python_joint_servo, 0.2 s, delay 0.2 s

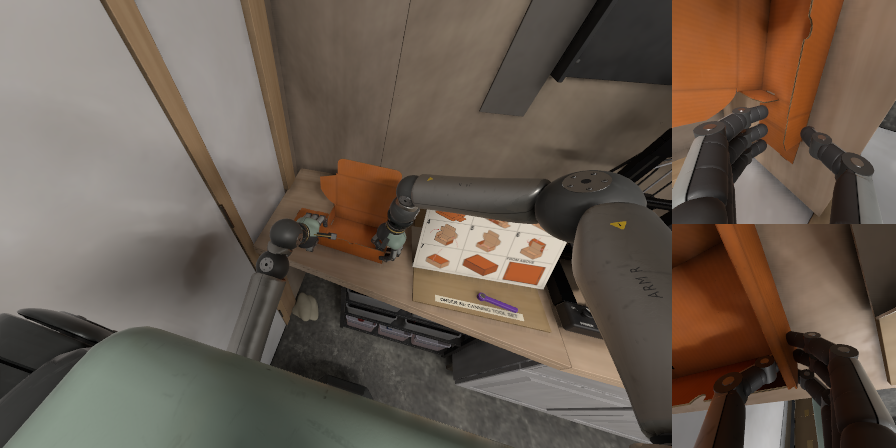R joints 91 7 -123 72 -52 11 -91, 588 -25 52, 4 10 -99, -34 -93 -10, 5, tips 0 -6 141, 23 10 144, 0 17 145, -23 6 144. L joints -5 -2 0 121 -8 -75 8, 563 206 119, 66 -6 -75, -75 -2 -66, 38, tips 0 29 145, 23 -27 147, 0 -27 147, -23 -27 147. Torso joints 921. Base. Camera 127 20 719, 62 17 -77, 26 -97 0
right.servo_j([1.587, 0.114, -2.152, 1.254, -0.915, 0.187, -1.581])
right.gripper.move(0.005)
right.move_thumb(0.000, -0.006, 0.141)
right.move_index(0.023, 0.010, 0.144)
right.move_middle(0.000, 0.017, 0.145)
right.move_ring(-0.023, 0.006, 0.144)
left.servo_j([-0.083, -0.031, 0.004, 2.114, -0.148, -1.304, 0.142])
left.gripper.move(0.038)
left.move_thumb(0.000, 0.029, 0.145)
left.move_index(0.023, -0.027, 0.147)
left.move_middle(0.000, -0.027, 0.147)
left.move_ring(-0.023, -0.027, 0.147)
torso.move(0.921)
base.move(0.000, 0.000, 0.000)

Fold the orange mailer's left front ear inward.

right.servo_j([1.576, 0.115, -2.156, 1.248, -0.907, 0.191, -1.590])
right.gripper.move(0.000)
right.move_thumb(0.000, 0.014, 0.129)
right.move_index(0.023, -0.003, 0.139)
right.move_middle(0.000, 0.003, 0.140)
right.move_ring(-0.023, 0.001, 0.141)
left.servo_j([0.099, -0.155, 0.280, 1.940, -0.422, -1.407, 0.030])
left.gripper.move(0.036)
left.move_thumb(0.000, 0.027, 0.145)
left.move_index(0.023, -0.026, 0.147)
left.move_ring(-0.023, -0.027, 0.146)
torso.move(0.920)
